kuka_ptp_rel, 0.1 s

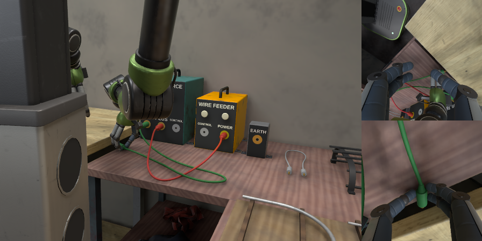R joints -25 17 76 -30 -69 -103, 593 -9 869, 8 22 -97, -75 66 8, 18, tips 0 -19 145, 12 16 146, -12 16 147. L joints -23 -5 128 -21 -86 -136, 455 84 1023, 9 -19 -98, 92 39 1, 33, tips 0 26 145, 12 -24 147, -12 -24 147. Torso joints 723. Base. Camera -425 -260 1219, 97 4 -23, 5 -100 4

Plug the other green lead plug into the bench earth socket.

R: SET_index({index_x 0.0, index_y -1.1, index_z 0.0})
L: GRIP(32.8)
